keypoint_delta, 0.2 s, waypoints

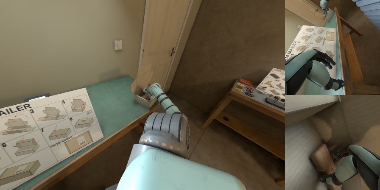R 112 548 703, 25 91 33, -73 -5 68, 41, tips 13 11 105, 18 65 105, 4 65 106. L -397 454 -97, -18 97 15, -31 9 -95, 41, tips 12 -12 105, 18 -67 105, 3 -66 105. Base. Head -72 36. Camera 569, 8 61 79, 99 -13 0

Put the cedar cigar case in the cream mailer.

R500500499505500496499500503t500498500i500502500m500502500 L500500500499500495502500504t500500500i500500500m500500500 B500500500 E501500
